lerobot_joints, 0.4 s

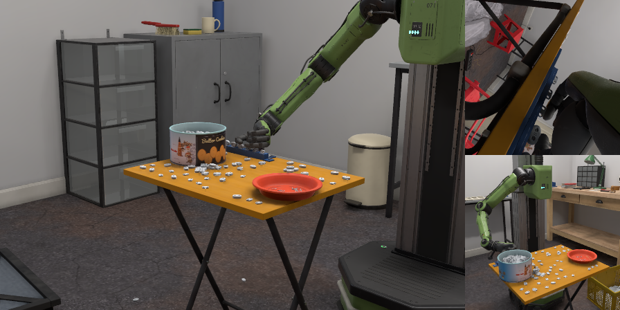R joints -29 49 78 49 -47, 405 -421 38, 98 -18 -5, 18 98 0, 11, tips 16 28 106, 18 66 108, 7 44 74, -10 40 66. Torso joints 532. Base. Camera 1705 800 444, -70 -67 -24, -70 72 1
{"j1.pos": -29.0, "j2.pos": 48.6, "j3.pos": 78.2, "j4.pos": 48.6, "j5.pos": -47.0, "grip.pos": 12, "thumb_x.pos": 15.5, "thumb_y.pos": 28.4, "thumb_z.pos": 106.4, "index_x.pos": 17.6, "index_y.pos": 65.5, "index_z.pos": 108.3, "middle_x.pos": 6.6, "middle_y.pos": 43.5, "middle_z.pos": 74.2, "ring_x.pos": -9.9, "ring_y.pos": 40.0, "ring_z.pos": 66.2, "t1.pos": 532.4, "forward.pos": 0.0, "left.pos": 0.0, "turn_left.pos": 0.0}

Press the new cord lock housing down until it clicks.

{"j1.pos": -28.9, "j2.pos": 48.3, "j3.pos": 77.7, "j4.pos": 49.0, "j5.pos": -46.9, "grip.pos": 11, "thumb_x.pos": 22.5, "thumb_y.pos": 28.4, "thumb_z.pos": 105.4, "index_x.pos": 17.6, "index_y.pos": 65.2, "index_z.pos": 108.3, "middle_x.pos": 6.6, "middle_y.pos": 43.6, "middle_z.pos": 74.3, "ring_x.pos": -9.9, "ring_y.pos": 40.0, "ring_z.pos": 66.3, "t1.pos": 532.3, "forward.pos": 0.0, "left.pos": 0.0, "turn_left.pos": 0.0}
